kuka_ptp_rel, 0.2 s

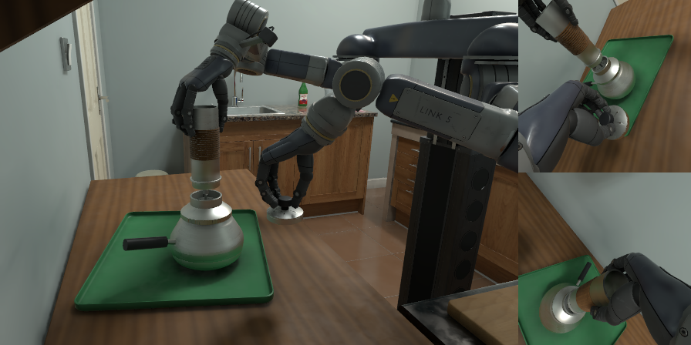R joints 22 102 -77 81 73 -79 47, 579 -28 291, 0 0 -100, 97 24 0, 50, tips 15 14 125, 22 79 126, 4 79 126, -13 73 122, -27 88 110. L joints 53 77 -74 102 86 -71 -8, 483 136 186, 0 -1 -100, -59 80 0, 17, tips 16 -31 124, 20 -63 125, 3 -62 125, -12 -57 121, -28 -59 109. Torso joints 570. Base. Camera 792 684 422, -41 -87 -29, -91 42 2

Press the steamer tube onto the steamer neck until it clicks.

R: PTP_REL {A1 -0.06, A2 -0.90, A3 -0.85, A4 0.76, A5 -1.20, A6 0.42, A7 0.65}
R: GRIP(34.7)
L: GRIP(1.7)
